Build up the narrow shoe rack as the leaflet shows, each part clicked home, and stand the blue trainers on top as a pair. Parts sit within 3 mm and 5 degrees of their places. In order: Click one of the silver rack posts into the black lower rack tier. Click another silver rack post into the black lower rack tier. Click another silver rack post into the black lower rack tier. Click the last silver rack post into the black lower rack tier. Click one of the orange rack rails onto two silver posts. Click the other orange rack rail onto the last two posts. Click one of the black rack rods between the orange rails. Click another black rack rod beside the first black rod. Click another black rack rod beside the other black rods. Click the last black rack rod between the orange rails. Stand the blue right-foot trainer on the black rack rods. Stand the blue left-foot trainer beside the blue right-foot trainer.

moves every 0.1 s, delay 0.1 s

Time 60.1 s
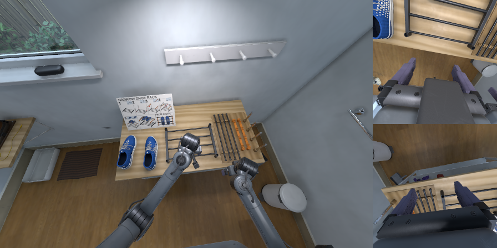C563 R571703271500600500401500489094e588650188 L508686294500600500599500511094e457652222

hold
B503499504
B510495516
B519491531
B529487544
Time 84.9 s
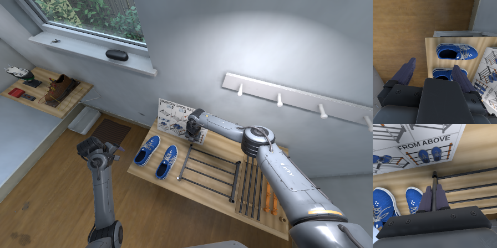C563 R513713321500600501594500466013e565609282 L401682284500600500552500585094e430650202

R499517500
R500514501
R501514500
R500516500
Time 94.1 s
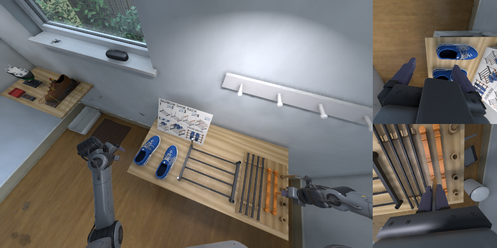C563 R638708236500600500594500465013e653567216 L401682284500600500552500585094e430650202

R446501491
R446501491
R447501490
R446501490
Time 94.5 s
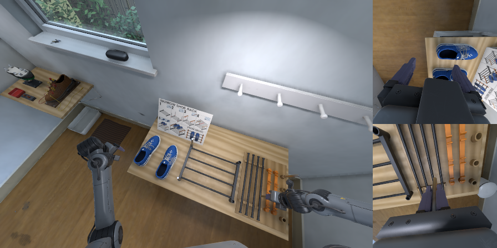C563 R614709231500600500594500465013e652573220 L401682284500600500552500585094e430650202

R446501491
R447501491e492528521
R448501491e488531525
R454501493e487530523
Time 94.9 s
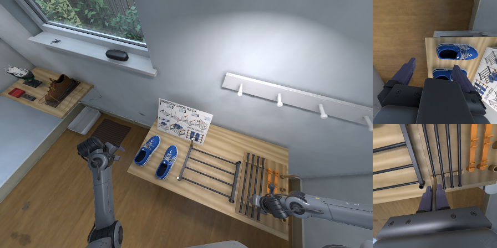C563 R593709228500600500594500465013e648586229 L401682284500600500552500585094e430650202

R463501493e488526518
R477500496
R490500498
hold
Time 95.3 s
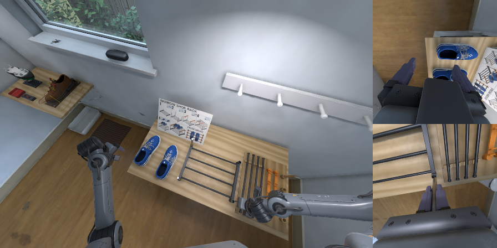C563 R579709225500600500594500465013e644594235 L401682284500600500552500585094e430650202

R501500500
hold
R500506501
R500516500
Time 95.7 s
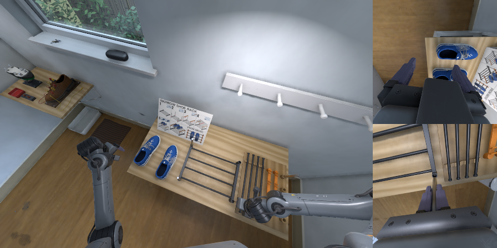C563 R579711225500600500594500465013e644595235 L401682284500600500552500585094e430650202

R500521500
R500519500
R500516500
R500514500
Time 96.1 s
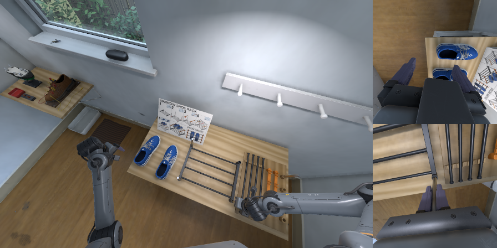C563 R579718225500600500594500465013e641600236 L401682284500600500552500585094e430650202

R500514500
R501516500
R500515500
R500511500
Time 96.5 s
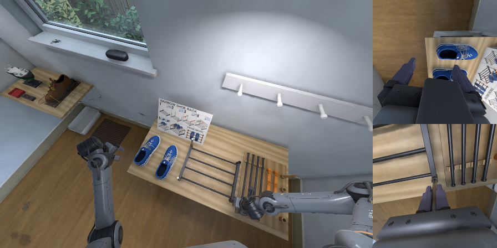C563 R579724225500600500594500465013e639603237 L401682284500600500552500585094e430650202

R500512500
hold
R500508500
R501501500
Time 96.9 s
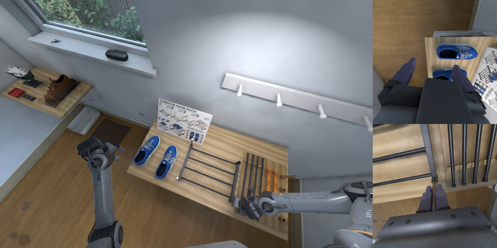C563 R579725225500600500594500465013e639604237 L401683284500600500552500585094e430650202

R501497500
hold
R500497500
hold
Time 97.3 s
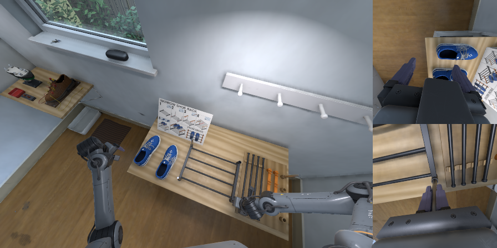C563 R579724225500600500594500465013e640603237 L401682284500600500552500585094e430650202

hold
R500499500500500500527
hold
hold
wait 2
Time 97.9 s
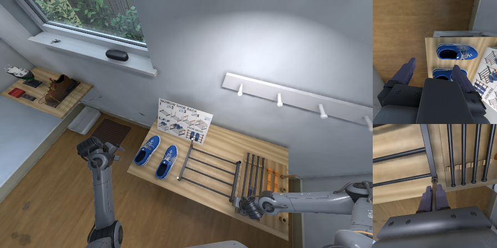C563 R579724225500600500594500465014e639603237 L401682284500600500552500585094e430650202

hold
hold
hold
R501499501
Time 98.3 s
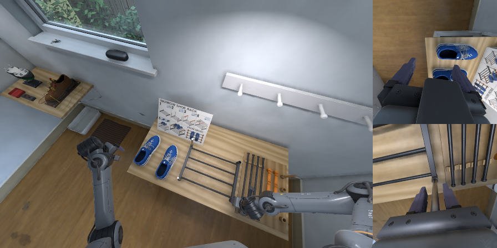C563 R579723225500600500594500465040e639603237 L401682284500600500552500585094e430650202

R503486508
R506470516
R509459523
R512456525
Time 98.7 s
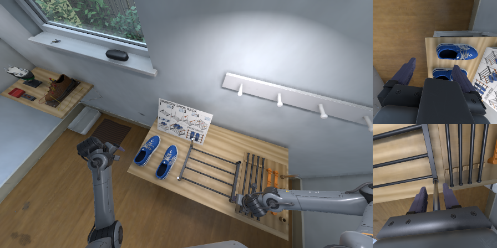C563 R582709233500600500594500465040e644594235 L401682284500600500552500585094e430650202

R522461525
R534469523500500500500
R544482519
R550493516
